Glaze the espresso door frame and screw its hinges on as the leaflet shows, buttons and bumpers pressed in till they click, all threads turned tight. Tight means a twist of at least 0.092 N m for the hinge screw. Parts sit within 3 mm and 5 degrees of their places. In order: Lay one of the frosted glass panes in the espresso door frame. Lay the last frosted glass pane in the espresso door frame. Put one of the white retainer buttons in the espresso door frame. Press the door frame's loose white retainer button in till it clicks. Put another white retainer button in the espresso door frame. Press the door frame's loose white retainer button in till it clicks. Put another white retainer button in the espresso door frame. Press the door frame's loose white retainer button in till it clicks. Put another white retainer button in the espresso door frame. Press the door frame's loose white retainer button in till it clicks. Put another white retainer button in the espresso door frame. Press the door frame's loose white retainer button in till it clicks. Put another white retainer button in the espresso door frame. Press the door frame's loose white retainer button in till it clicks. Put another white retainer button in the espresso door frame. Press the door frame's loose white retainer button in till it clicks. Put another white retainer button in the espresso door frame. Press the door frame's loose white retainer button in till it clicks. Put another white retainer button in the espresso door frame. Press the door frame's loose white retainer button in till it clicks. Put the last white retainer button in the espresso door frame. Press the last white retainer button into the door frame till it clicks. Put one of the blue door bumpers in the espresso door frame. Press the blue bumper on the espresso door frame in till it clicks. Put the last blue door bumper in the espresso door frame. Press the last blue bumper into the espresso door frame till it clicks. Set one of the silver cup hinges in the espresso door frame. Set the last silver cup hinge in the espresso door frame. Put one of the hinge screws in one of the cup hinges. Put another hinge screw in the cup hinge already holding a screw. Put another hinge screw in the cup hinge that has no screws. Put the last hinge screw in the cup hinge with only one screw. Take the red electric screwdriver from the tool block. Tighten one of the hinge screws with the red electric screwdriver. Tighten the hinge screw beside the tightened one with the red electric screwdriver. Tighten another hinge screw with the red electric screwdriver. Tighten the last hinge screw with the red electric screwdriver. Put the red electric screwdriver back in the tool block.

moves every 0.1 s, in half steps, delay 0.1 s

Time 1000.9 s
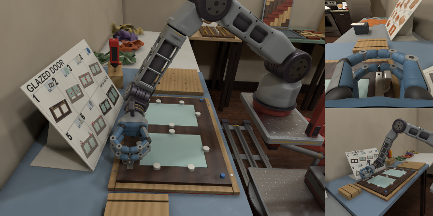C531 R481612373499524403400499500000t518492630i518505630m482510631r482491630e535520448

hold
R503508500
R503516500
R503520500
R502518501
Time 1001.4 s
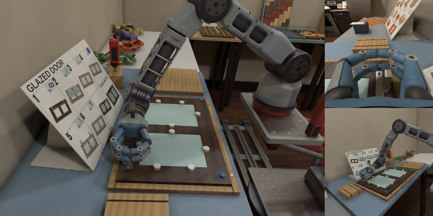C531 R481613373499524403400499501000t518492630i518505630m482510631r482491630e535521448

R500512500
R500506500
R501504498
hold
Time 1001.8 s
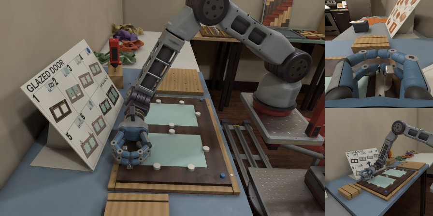C531 R481616373499524403400499501000t518492630i518505630m482510631r482491630e534523448

R500504500
R500506500
hold
R500502500
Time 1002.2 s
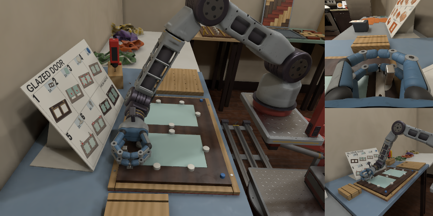C531 R481617373499524403400499501000t518492630i518505630m482510631r482491630e533524448

hold
hold
hold
R500496500
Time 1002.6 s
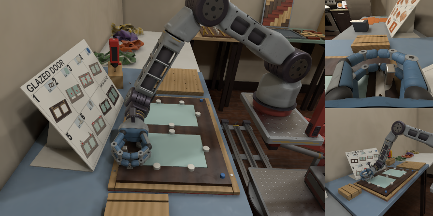C531 R481617373499524403400499501000t518492630i518505630m482510631r482491630e533524448

R500492500
R500490500
R500490500
R500490500
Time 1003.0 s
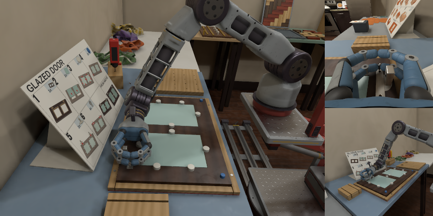C531 R481616373499524403400499501000t518492630i518505630m482510631r482491630e534523448

R500490500
R500488500
R500486500
R500482500
